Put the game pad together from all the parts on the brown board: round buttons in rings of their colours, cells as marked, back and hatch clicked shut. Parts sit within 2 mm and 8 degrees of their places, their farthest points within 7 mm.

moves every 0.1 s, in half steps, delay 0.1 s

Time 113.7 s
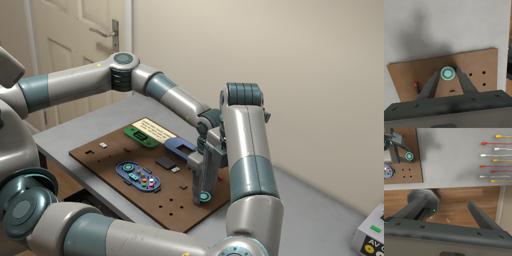C532 R533670437500600500558500419128e529631357 L527730513500600500431500428053e459651563

hold
L497498500500500500497
hold
L497498500500500500497
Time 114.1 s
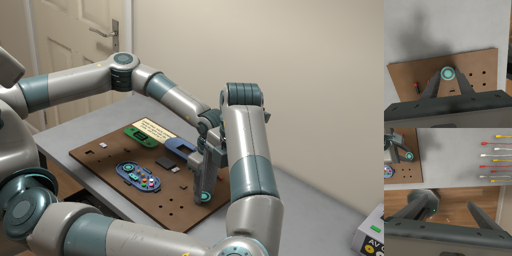C532 R533670437500600500558500419128e529631357 L527730513500600500431500428047e459651563

L497498500
L497498500498500499497
hold
L497498500501500498497
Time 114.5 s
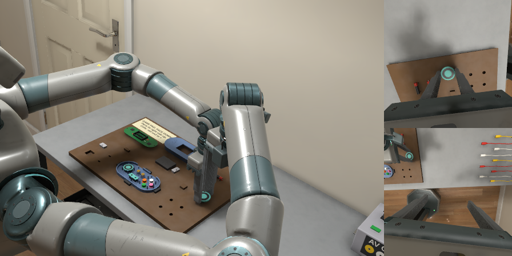C532 R533670437500600500558500419128e529631357 L527730513500600500431500428045e459651563

hold
L497498500
L497498500500500500500
hold
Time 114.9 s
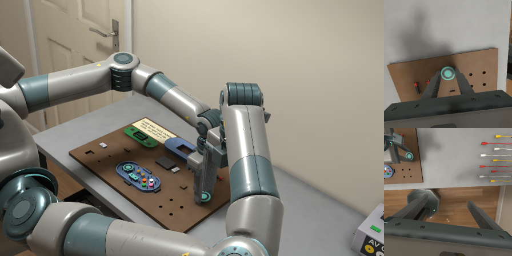C532 R533670437500600500558500419128e529631357 L527730513500600500431500428045e459651563

hold
L497492500
L497484500
L493474502
L485470505
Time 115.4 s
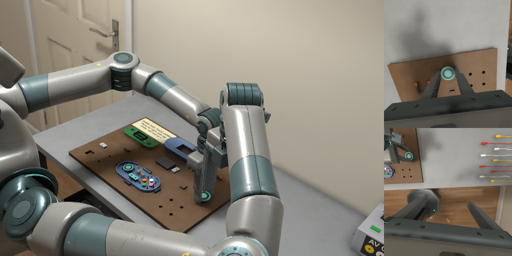C532 R533670437500600500558500419128e529631357 L527729513500600500431500428045e459650563

L460472513
L431478523
L392486534
L362490545e416476596
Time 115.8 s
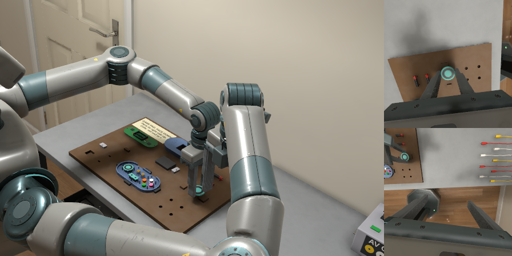C532 R533670437500600500558500419128e529631357 L521726515500600500431500428045e456648567

L339494550
L334498550
L351500546
L377500537
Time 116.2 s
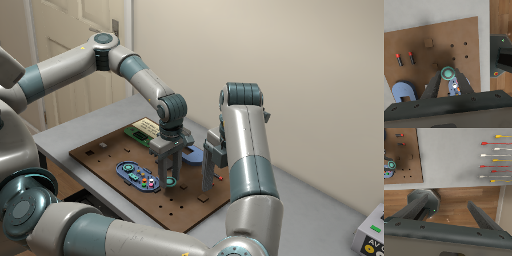C532 R533670437500600500558500419128e529631357 L494725524501600500431501428045e437644586

L416502525
L447504516
L472504508
L486506504
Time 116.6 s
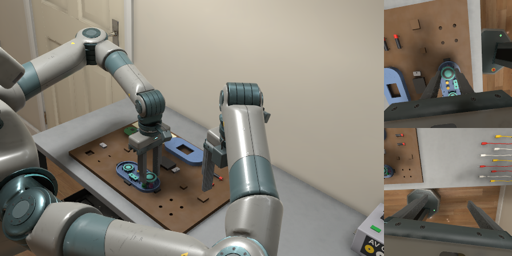C532 R533670437500600500558500419128e529631357 L484725527501600500431501428045e431644592

hold
L497504500
hold
hold
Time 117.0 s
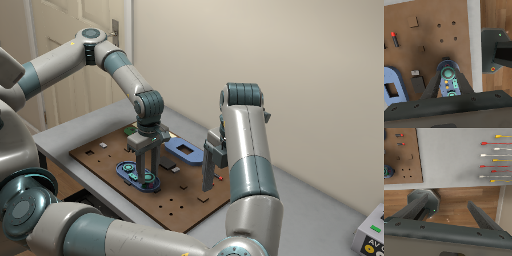C532 R533670437500600500558500419128e529631357 L483726527500600500431500428045e430644592

hold
L497504500
L496508499
L496512499
L497514500
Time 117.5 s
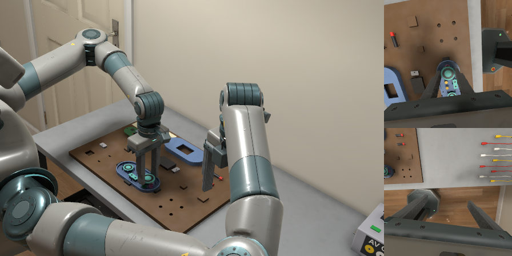C532 R533670437500600500558500419128e529631357 L483728527500600500431500428045e430645592

L497512500
L497510500
L497506500
hold
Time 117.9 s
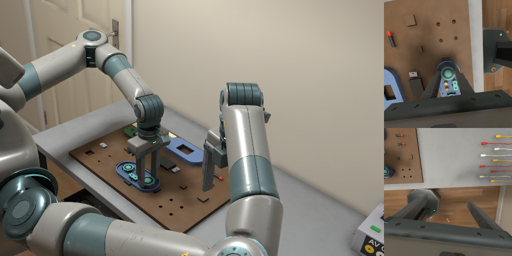C532 R533670437500600500558500419128e529631357 L483729527500600500431500428045e430646592

hold
hold
L497498500500500500505
hold
hold
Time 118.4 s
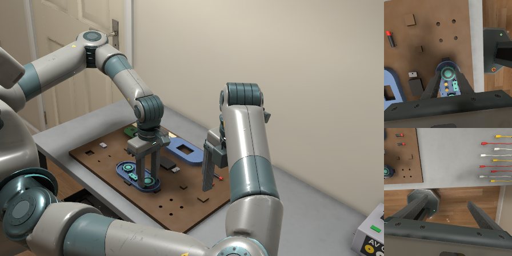C532 R533670437500600500558500419128e529631357 L483730527500600500431500428050e430647592

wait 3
L499494502
L499488502
L497480500
L497476500
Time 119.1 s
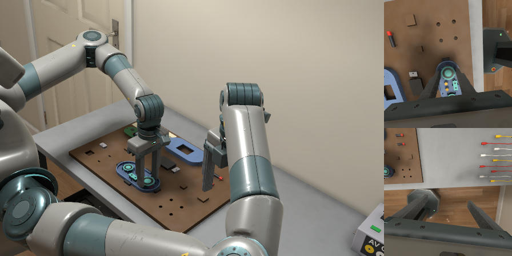C532 R533670437500600500558500419128e529631357 L483728527500600500431500428050e430646592

L495478503500496500500
L489484509500490500500
L476488525500476500500
L458492543498460499500e446488533
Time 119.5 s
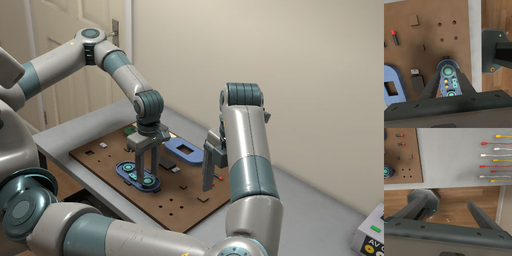C532 R533670437500600500558500419128e529631357 L482726528500600500434500425050e429644593

L435494571498438499500
L415496593500418500500
L401498610500402500500
L392498618500394500500
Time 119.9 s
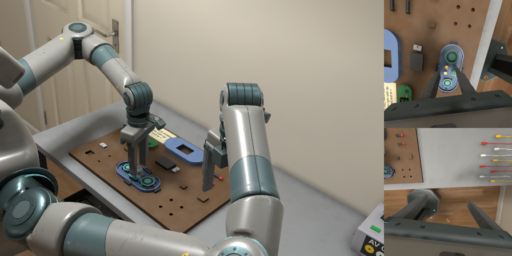C532 R533670437500600500558500419128e529631357 L471725542500600500469500405050e412643602

L389500621500390500500e336508555
L386500621500390503500e331508545
L391500620500390503500e332512533
L394500615502396501500e337512522
